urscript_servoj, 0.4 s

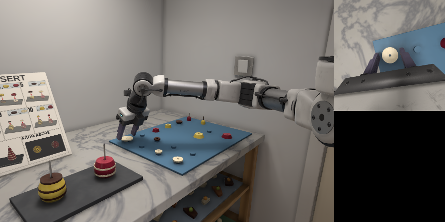R joints 41 86 -86 92 -113 77 49, 887 49 36, 43 3 -90, 5 -100 0, 56. Torso joints 617. Base. Camera 174 530 352, 70 -67 -25, -69 -72 2
servoj([0.7188, 1.4949, -1.4978, 1.6000, -1.9740, 1.3389, 0.8496])
rq_move(125)
set_torso([0.617])
set_base([0.000, 0.000, 0.0000])

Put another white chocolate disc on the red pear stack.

servoj([0.7201, 1.4860, -1.5067, 1.6007, -1.9836, 1.3299, 0.8523])
